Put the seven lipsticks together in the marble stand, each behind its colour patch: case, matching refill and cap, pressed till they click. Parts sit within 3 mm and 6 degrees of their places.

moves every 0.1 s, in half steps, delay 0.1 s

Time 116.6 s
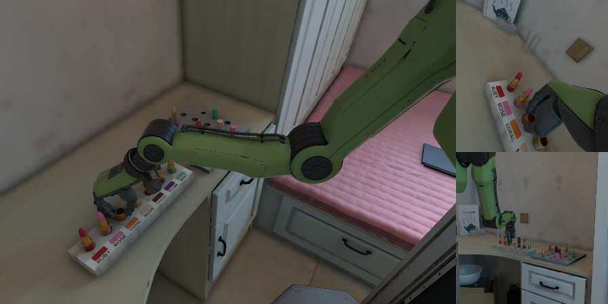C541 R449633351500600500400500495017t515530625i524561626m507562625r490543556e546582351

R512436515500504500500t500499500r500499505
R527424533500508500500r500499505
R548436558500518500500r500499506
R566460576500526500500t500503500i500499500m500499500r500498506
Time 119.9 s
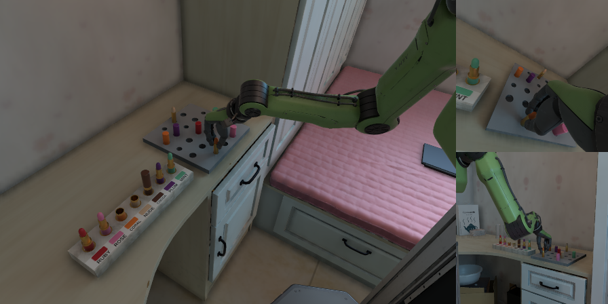C541 R502632414500600500432500573008t515535624i524558625m506558625r490540565e593585393

R500488500500502500500r500500497
R500466500500506500500t500507499i499496499m500496499
R493434493500510500500t500507498i499496499r500500497
R486404484500512500500
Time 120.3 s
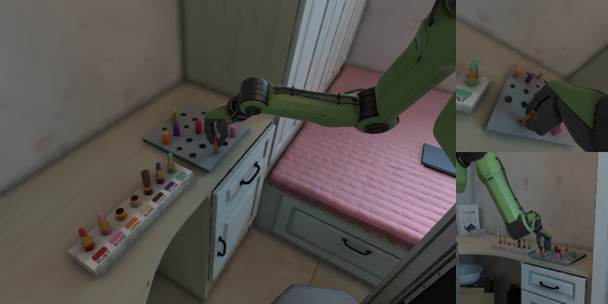C541 R502630414500600500433500575007t515535624i524557625m506557625r490541561e593585394

R470396466500502500500m500496498r500501497
R452414444500482500500t501509497i499495498r500501497
R434444424500462500500t501510497i499494498m500495497
R420474409500450500500r500501498
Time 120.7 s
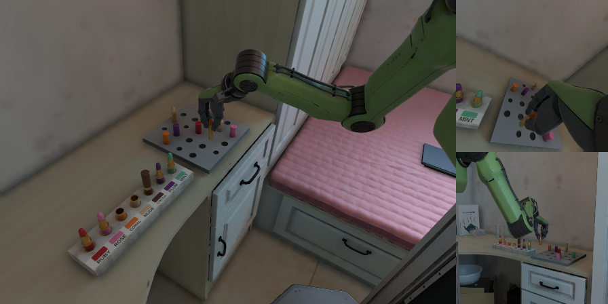C541 R496611407500600500433500574007t515535624i524557625m506557625r490541558e584585392

R413492398500444500500t500508497i499496498m500496498
R409500393500444500500t500508498i499496499r500501499
R409500393500446500500t500509497
R409500393500450500500t500510497i499495498m500495498
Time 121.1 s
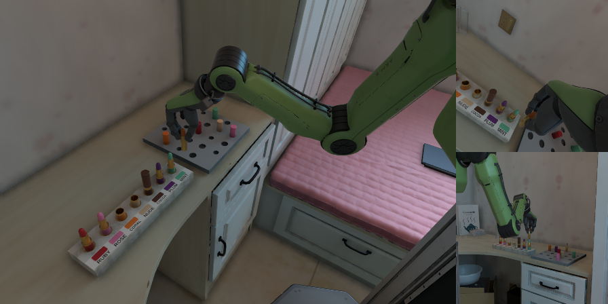C541 R479607388500600500410500544007t515535624i524557625m506557625r490542556e569589376

R411500392500454502500t501511497i499494498
R411502392500456502500
R417516398500460502500
R426536409500468500500
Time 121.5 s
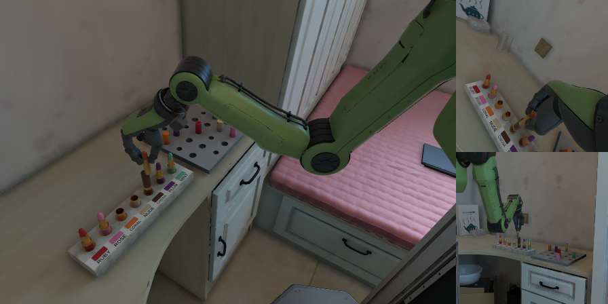C541 R461608366500600500401500511006t515536624i524557625m506557625r490543556e553586359

R445552432500478500500
R470556462
R490546485500498502500
R498524496
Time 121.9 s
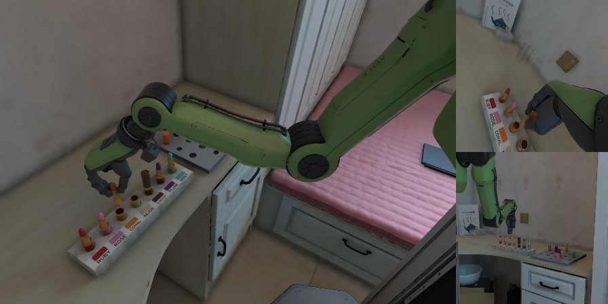C541 R449616352501600500400501494006t515536624i524557625m506557625r490543556e544581351

hold
hold
R502504498500500500500
hold
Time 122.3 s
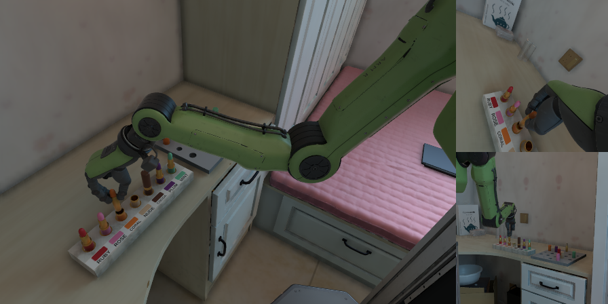C541 R449619351500600500400500494006t515536624i524557625m506557625r490543556e545582350

R502506500
R502506500
R502510500
R500512500
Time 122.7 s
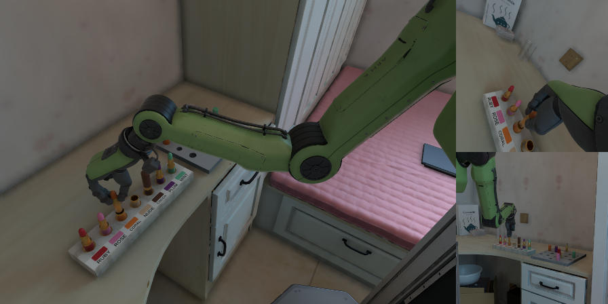C541 R449620351500600500400500494006t515536624i524557625m506557625r490543556e545582350

R500514500
R500512500
hold
hold
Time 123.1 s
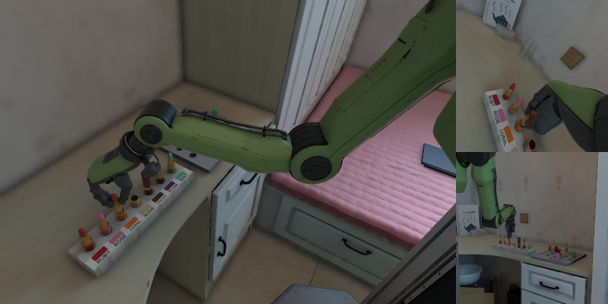C541 R449623351500600500400500494006t515536624i524557625m506557625r490543556e546582350

R500500500
hold
R500502500t501513495i498493497m500494497
R500510502t502520492i498489496m499490495r500500501
R500520502500502500500t502522491i498488495m499489495
R502524500t501515495i498492497m500492497r500501500
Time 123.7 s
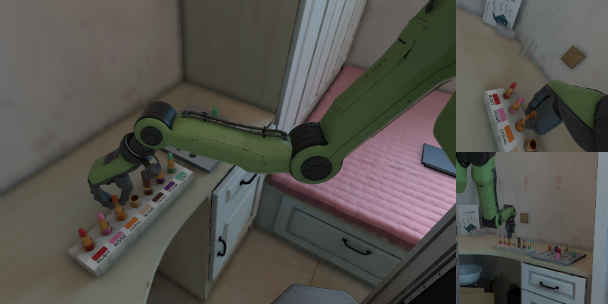C541 R449624351500600500400500494006t515536624i524557625m506557625r490543556e546582350

R502524500
R502522500
R504524500t501516494i498492497m499492496
R504530500t502519493i498491497m499491496
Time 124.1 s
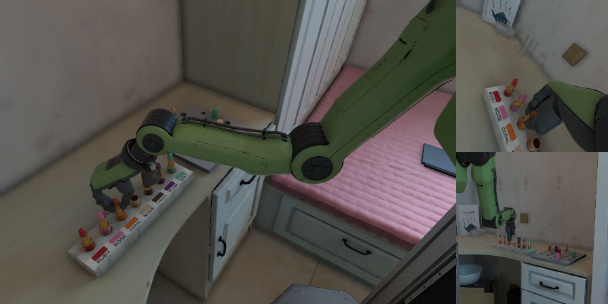C541 R449627351499600500400499495006t515536624i524556625m507557625r490544556e546582351

R504534500t502521492i498490496m499490495
R504532500t503523491i498490496m500490495
hold
hold
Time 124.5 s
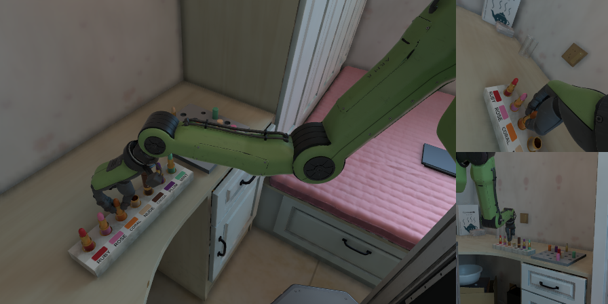C541 R449628351498600500400498495005t514536624i524555625m506557624r490544556e546582351

R506518501t501512496i499495498m499495498
R506506499t499500500i499500500m499500500
R502504498t500498500i500501500m500501500
R502500500t500497500i500502500m500502500
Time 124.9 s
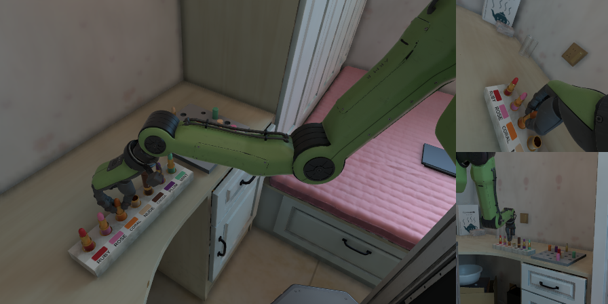C541 R450628351499600500400499495006t514536624i524556625m506557624r490544556e547583351

R502478500t500497500i500503500m500504500
R502454502t500495500i500506500m500505500r500499502
R501438508500502500500i500506500m500505500r500499505
R504442523500506500500t501498500r500499505
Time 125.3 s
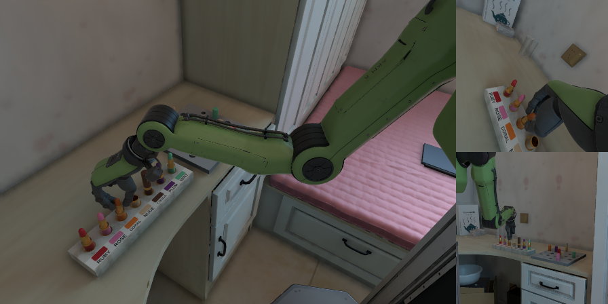C541 R450624352500600500400500495014t514531624i524560625m506561624r490543556e546583350

R508462557500518500500r500499505
R516486592500530498500m501501501r500499504
R521500619500538498500r500498504
R522500631500542500500r500498503
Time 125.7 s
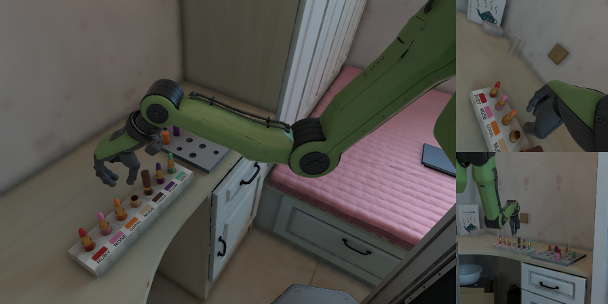C541 R452616362500600500400500507020t515529624i524564625m506565625r490542563e547583357

R523500635500546500500r500499502
R523500637500546500500
R523500637500546500500
R523500637502544500500
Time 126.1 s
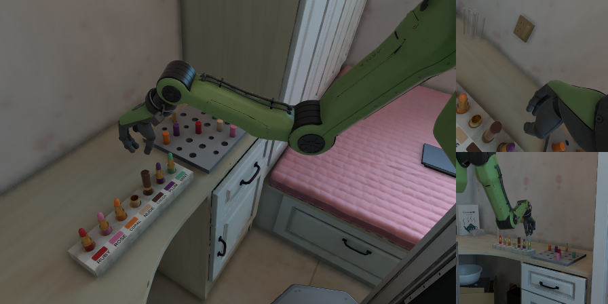C541 R456616389500600499407501538020t515529624i524565625m507565625r490540566e550583373

R525500638502544500500
R525498638502544500500
R525498638500544500500
R525500638500542500500
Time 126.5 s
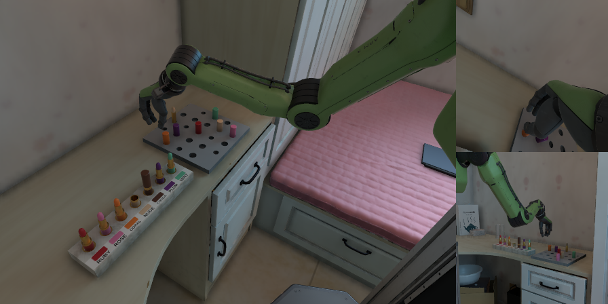C541 R460616417500600500424500565020t515529624i524565625m507565625r490540566e551578387

R523508633502536500500
R523518621502530500500
R519532585500518500500
R513538548
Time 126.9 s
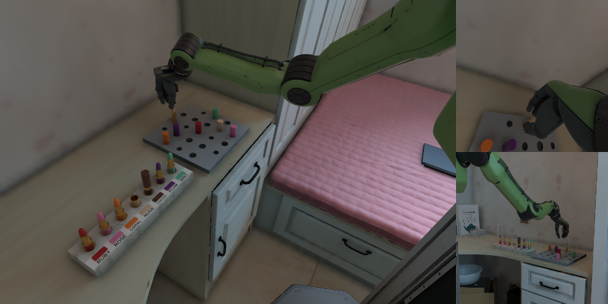C541 R464618444500600500444500583020t515529624i524565625m507565625r490540566e548570398

R508526517
R503508506
hold
hold
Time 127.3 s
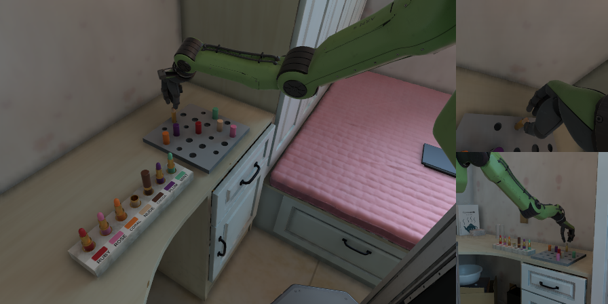C541 R466623451500600500447500585020t515529624i524565625m507565625r490540566e547567400

R498516500500496500500
R498534500500494500500t500503501i500497501m500495500
R498544498500492500500i500496501
R500542500500494500500t500504500i500495500m500494500
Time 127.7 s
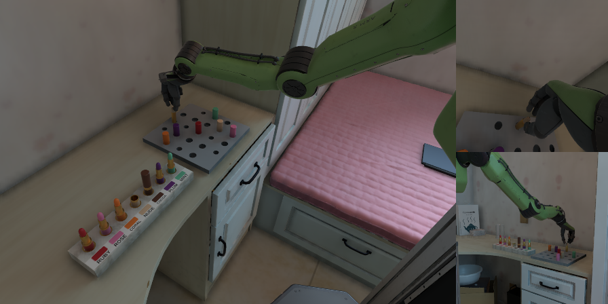C541 R466627451500600500445500583019t515530624i524564625m507564626r490540566e546567399

R500528500500496500500t500506500i500493500m500494500
R500512500t500506500i500493500m500494500
Rt500501500i500493500m500497500
Rt500504499i499497499m499498499
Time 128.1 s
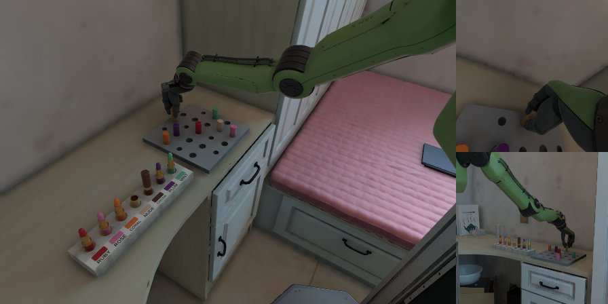C541 R465632451500600500442500582009t515534625i524558626m507557626r490540566e544566398

Rt501510497i498497498m499497498r500500498
Rt502514496i498497498m499496498r500500497
R500498498t502511496m500497498
R500478498500502500500t501509497r500500497
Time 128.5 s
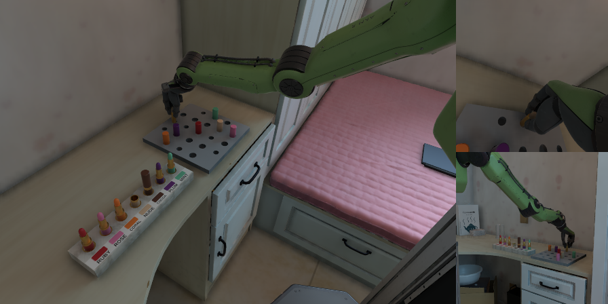C541 R465632451500600500442500582007t515535625i524557626m506557626r490540564e544566398

R498452498500506500500m500496498r500500497
R497418488500510500500t501508498
R497396470500508500500r500500497
R494402443500498500500
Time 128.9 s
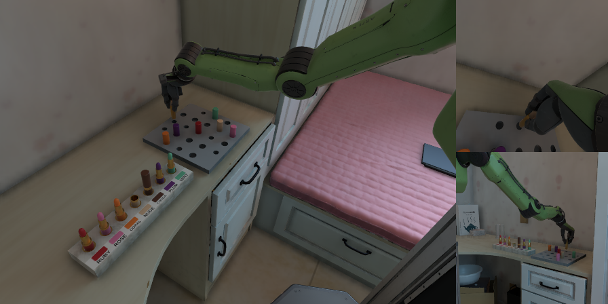C541 R465624450500600500446500584007t515535624i524557626m506557625r490540561e547568399

R489426416500488500500t501510497i499494498m500495498r500501497
R484460390498474498500t501511497
R482484373498464498500t501512496i499493497
R481498363500458500500r500501499
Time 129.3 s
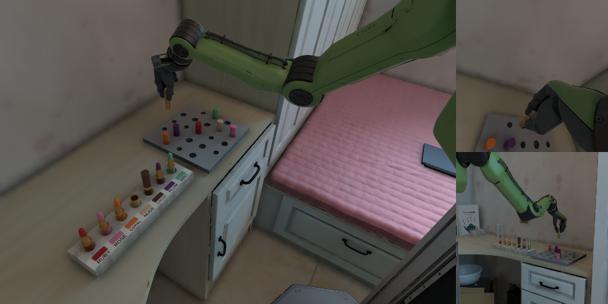C541 R464608434500600500439500580007t515535624i524557626m506557625r490541557e550572396

R481500361500454500500
R481500361500454500500m500494498r500501499
R479500361498454500500
R479502361498452500500
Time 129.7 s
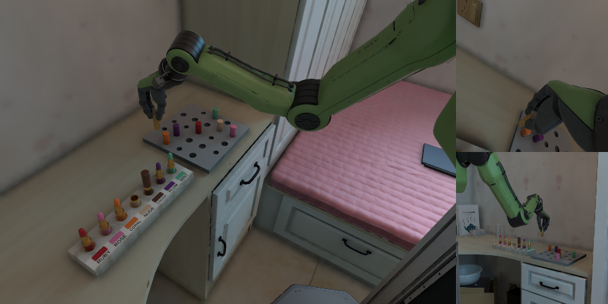C541 R461607407500600501418500557006t514535624i524557625m506557626r490542556e551580383

R479500361498452500500t502510497i498495498m500495497r500501500
R481502361498452500500t502508498i499496499m500496498
R483506365498454500500t502509497i499495498
R486524390500462500500t501509497m499495498
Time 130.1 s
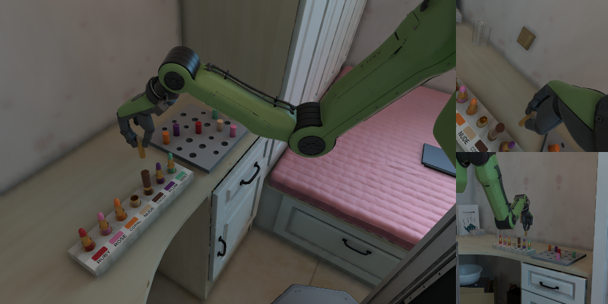C541 R457607379500600500403500526007t515535624i524557626m507557625r490543556e549583367

R491544419500472500500
R495558455t501510497
R498554482498496500500t501508498m500496498
R500534496t501509497
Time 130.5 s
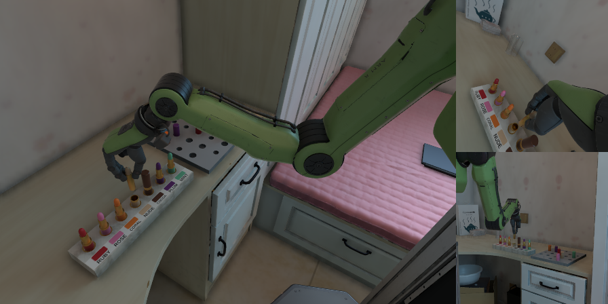C541 R455615361500600500400500505007t515535624i524557625m506557625r490543556e550584356

R500512498t501508498
Ri499496499
hold
hold
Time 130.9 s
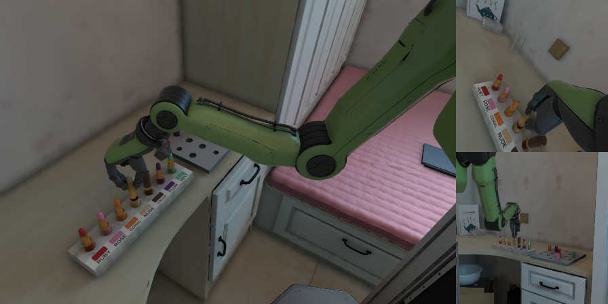C541 R455620361501600500400501505007t515535624i524557625m506557625r490543556e550585355

R500500502
R502502504
hold
R502506500
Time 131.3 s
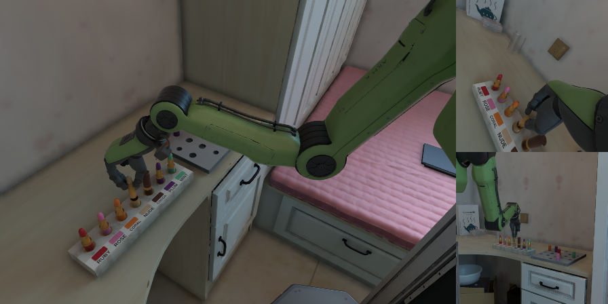C541 R455620361500600500400500505007t515535624i524557626m506557625r490543556e550585356

R500510500
R500514500500500500500
R500512500
R502512500
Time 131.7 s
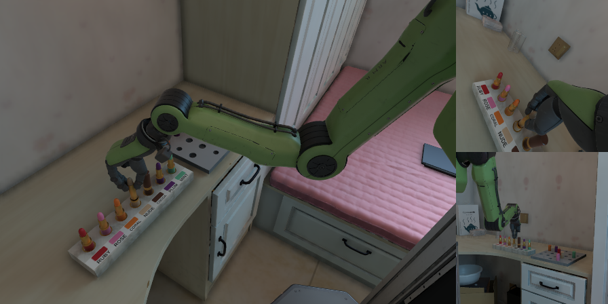C541 R455621361500600500400500505007t515535624i524557626m506557625r490543556e551585356

hold
R500502500
hold
hold
